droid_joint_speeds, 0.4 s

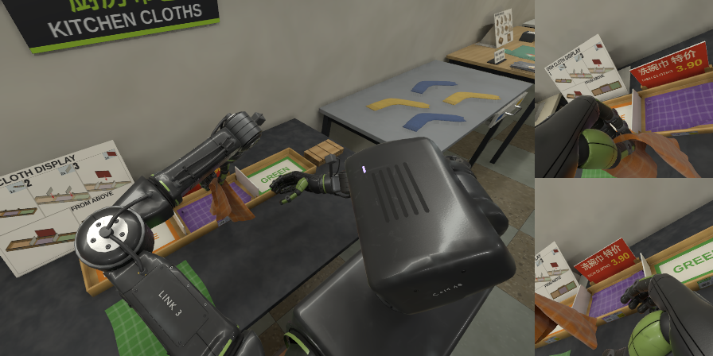R joints 54 74 -66 136 -152 32 -46, 442 -131 175, 24 89 -38, 95 -30 -11, 65, tips 15 7 125, 21 87 125, 4 87 126, -13 87 122, -27 89 109. L joints 113 17 -86 95 76 -105 97, 496 38 285, 0 -2 -100, -91 -42 1, 0, tips 18 -46 124, 21 -61 125, 4 -49 126, -12 -49 122, -27 -52 109. Torso joints 352. Base. Camera -4 252 764, 59 -45 -66, -62 -79 -2

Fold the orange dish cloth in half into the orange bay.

[-0.02, -0.01, 0.00, 0.00, -0.03, 0.00, 0.02, 0.33, 0.000, 0.000, 0.000, 0.000, 0.000, 0.000, 0.000, 0.000, 0.000, 0.000, 0.000, 0.000, 0.000, 0.000, 0.000, 0.04, -0.03, -0.03, -0.05, 0.03, -0.01, -0.01, 1.00, 0.000, 0.000, 0.000, 0.000, 0.000, 0.000, 0.000, 0.000, 0.000, 0.000, 0.000, 0.000, 0.000, 0.000, 0.000, 0.000, 0.000, 0.000, 0.000]
